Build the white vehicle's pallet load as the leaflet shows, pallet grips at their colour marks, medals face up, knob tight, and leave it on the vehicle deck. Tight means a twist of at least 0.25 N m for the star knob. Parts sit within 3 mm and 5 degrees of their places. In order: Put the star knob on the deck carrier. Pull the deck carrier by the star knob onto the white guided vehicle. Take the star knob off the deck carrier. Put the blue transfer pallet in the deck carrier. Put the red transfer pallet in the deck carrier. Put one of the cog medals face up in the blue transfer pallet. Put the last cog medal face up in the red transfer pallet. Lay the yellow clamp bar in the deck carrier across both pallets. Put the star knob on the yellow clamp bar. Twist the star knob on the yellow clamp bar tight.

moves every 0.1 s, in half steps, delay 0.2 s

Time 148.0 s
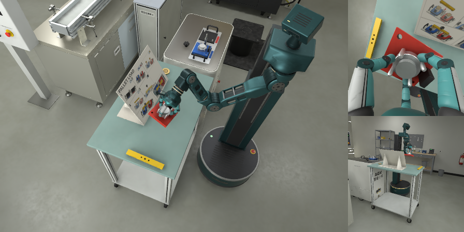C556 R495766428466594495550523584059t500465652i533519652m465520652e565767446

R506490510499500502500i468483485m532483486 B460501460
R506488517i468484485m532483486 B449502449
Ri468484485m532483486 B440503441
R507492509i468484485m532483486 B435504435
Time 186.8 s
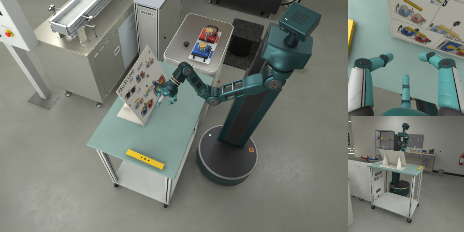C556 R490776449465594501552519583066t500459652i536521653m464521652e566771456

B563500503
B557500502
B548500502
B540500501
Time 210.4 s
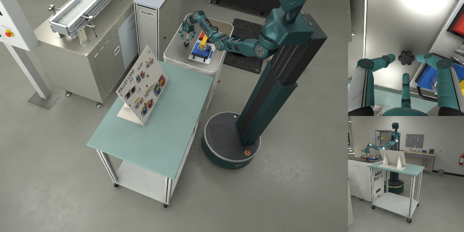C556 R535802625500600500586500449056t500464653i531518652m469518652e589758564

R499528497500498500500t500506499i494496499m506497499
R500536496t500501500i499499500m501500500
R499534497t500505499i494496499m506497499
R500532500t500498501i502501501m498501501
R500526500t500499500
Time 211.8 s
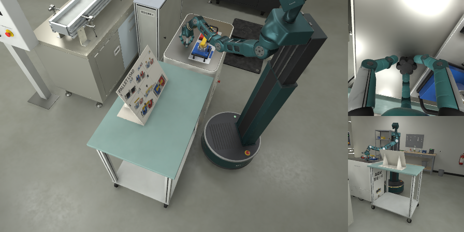C556 R535812625500600500587500450041t500471652i525514653m474515653e590760563

Ri501501501m499501501
Rt500502499i497498498m503498499
Rt500505498i491495496m508496497
Rt500506497i489494495m510494496
Rt500508497i489494496
hold
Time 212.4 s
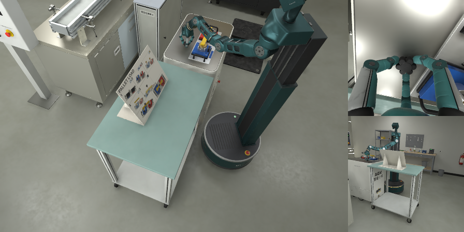C556 R535812625500600500587500450036t500474652i523513652m477513652e590760563

hold
R500474500
R503450499
R512432503507496504500
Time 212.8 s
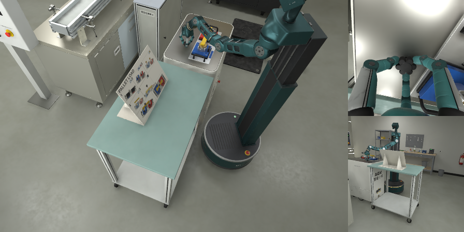C556 R535812625500600500587500450035t500474652i522513652m478513652e590760563

R528430500514492508500
R548426501521484512500
R566422502524478514500t500509497i488493495m511494495
R580420503522476511500t500510496i487493494m513493494
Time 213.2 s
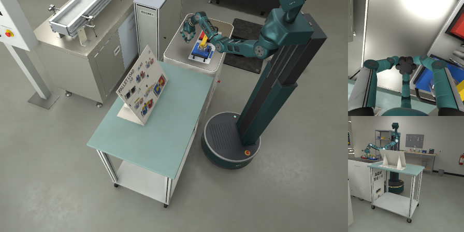C556 R537800625497600505588505453035t500474652i522513652m478513652e592763563

R586420505514474504500i486492494
R588426508501472494500
R590436514492472486500
R582462519482474483500
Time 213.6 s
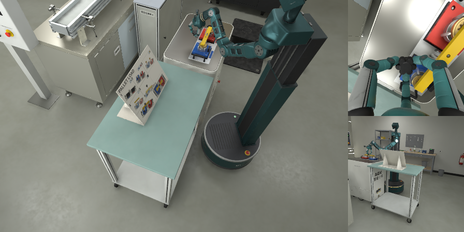C556 R552784625488597519594518469034t500475652i522513652m478513652e601770563

R569490520476478481500
R551510516477482484500
R533518511483488490500
R516520505
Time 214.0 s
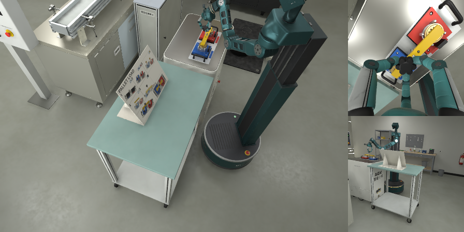C556 R568776628495600508599506486034t500475652i522513652m478513652e607761573

R506516501
R500508500
R500502500501500498500
hold
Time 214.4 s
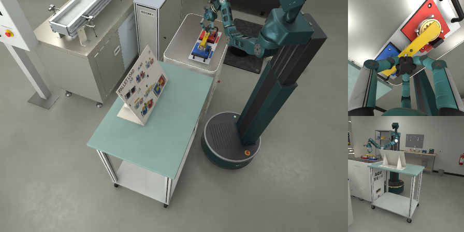C556 R573780629500600500600500491034t500475652i522513652m478513652e609758575

hold
hold
R500500500
R501504503
R500508504499500502500
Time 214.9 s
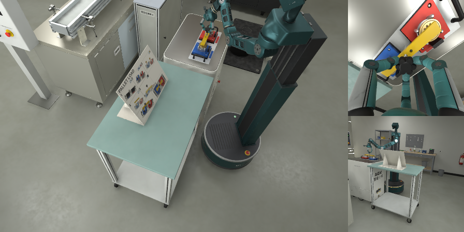C556 R573780629500600500600500491034t500475652i522513652m478513652e609758575

R501510503
R500512500
R501512498
R500510500
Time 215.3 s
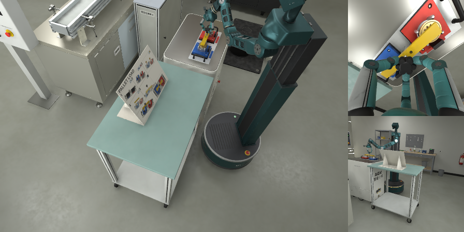C556 R573781630500600500600500491034t500475652i522513652m478513652e609758575

R500510500
R500510500
R501512498
R501514498
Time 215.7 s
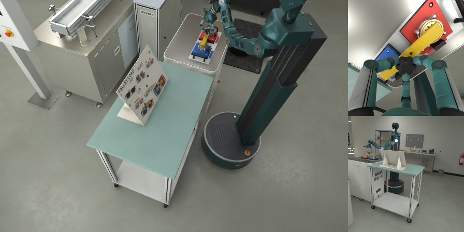C556 R573784630500600500600500491034t500475652i522513652m478513651e610759574

R500500500
hold
hold
hold
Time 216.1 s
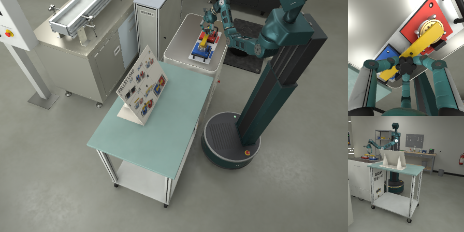C556 R573784630499600500600501491034t500475652i522513652m479512651e610759574

hold
hold
R500494500
R500486500m512494495
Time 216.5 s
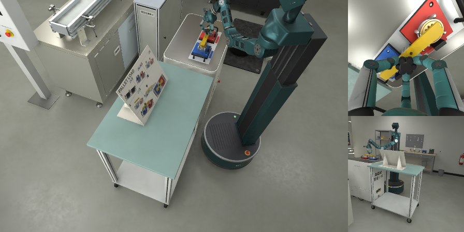C556 R573784630500600499600500491034t500475652i522513652m478513651e610759574

R500482500
R500482500
hold
Rm512494495
